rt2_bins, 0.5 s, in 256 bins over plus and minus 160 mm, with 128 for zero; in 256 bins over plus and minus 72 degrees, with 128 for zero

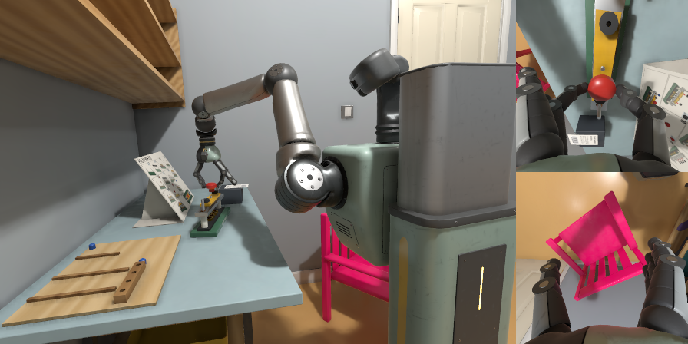R 485 -430 134, 0 0 -100, 0 100 0, 126, tips 0 -75 145, 23 74 147, 0 74 147, -23 74 147. L 496 415 151, 0 0 -100, 33 95 0, 38, tips 0 28 145, 23 -94 136, 0 -27 147, -23 -88 140. Base. Camera -491 492 338, 95 -26 -15, -27 -96 -6

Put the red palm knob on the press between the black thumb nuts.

0 128 128 128 128 128 128 0 128 128 128 128 128 128 128 128 128 128 128 128 122 130 126 128 128 128 209 128 128 128 128 128 128 128 128 128 128 128 128 128 128 128
